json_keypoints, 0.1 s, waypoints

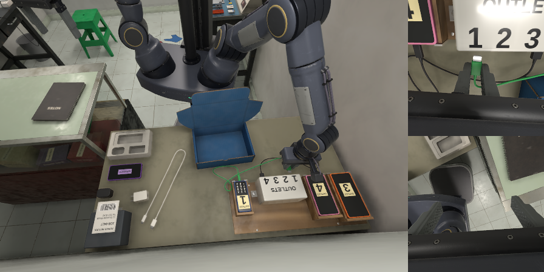R 282 -297 441, 0 0 -100, 0 -100 0, 110. L 391 501 78, 0 0 -100, 24 -97 0, 15. Base. Camera 700 273 742, -47 -15 -87, -25 97 -4
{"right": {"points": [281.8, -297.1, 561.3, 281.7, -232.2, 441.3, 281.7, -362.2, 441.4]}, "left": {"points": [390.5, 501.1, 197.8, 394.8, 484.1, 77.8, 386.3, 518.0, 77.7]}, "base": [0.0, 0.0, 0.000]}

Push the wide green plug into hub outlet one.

{"right": {"points": [281.2, -298.0, 561.3, 281.2, -233.1, 441.2, 281.3, -363.1, 441.3]}, "left": {"points": [394.5, 503.6, 179.4, 397.9, 494.3, 59.4, 391.7, 513.3, 59.4]}, "base": [0.1, -0.2, 0.000]}
